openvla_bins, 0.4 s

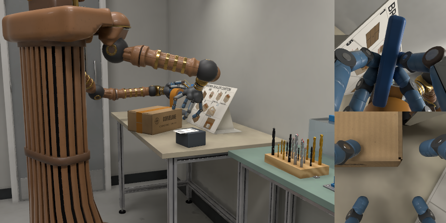R 107 0 2238, -42 78 45, 91 37 20, 121, tips 0 -70 179, 69 0 179, 0 70 179, -69 0 179. L 143 -147 2457, 89 1 -46, 17 -93 32, 21, tips 0 21 178, 24 -6 178, 14 -20 175, -13 4 173. Base. Camera 467, 0 -99 -16

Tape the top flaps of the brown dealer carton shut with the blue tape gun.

128 128 128 128 128 128 138 128 129 128 128 128 128 128 128 128 128 128 128 110 110 104 159 132 101 9 128 129 128 127 127 127 127 129 128 128 129 128 128 128 128
